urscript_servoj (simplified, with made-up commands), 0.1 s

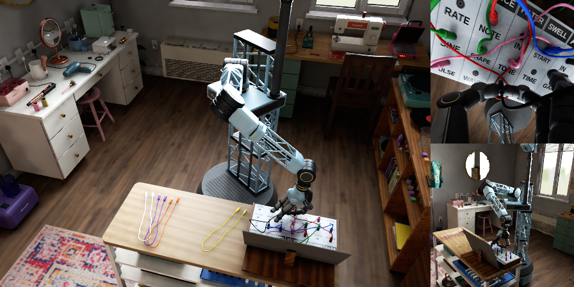R joints -42 76 54 94 100 -57 -20, 228 685 73, 7 0 -100, 86 -51 6, 5, tips 0 -17 157, 30 98 175, 0 12 160, -30 102 174. Torso joints 614. Base. Camera 1189 1318 1410, -46 -62 -63, -80 60 0
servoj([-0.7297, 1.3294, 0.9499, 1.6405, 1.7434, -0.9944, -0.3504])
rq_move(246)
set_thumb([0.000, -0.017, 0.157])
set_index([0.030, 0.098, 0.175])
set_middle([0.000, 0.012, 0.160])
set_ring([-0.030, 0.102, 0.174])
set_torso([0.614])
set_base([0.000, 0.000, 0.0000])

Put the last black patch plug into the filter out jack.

servoj([-0.7339, 1.3388, 0.9434, 1.6341, 1.7369, -0.9899, -0.3490])
rq_move(255)
set_thumb([0.000, 0.003, 0.145])
set_index([0.030, 0.098, 0.176])
set_middle([0.000, -0.019, 0.137])
set_ring([-0.030, 0.108, 0.169])
set_base([0.000, 0.000, -0.0001])
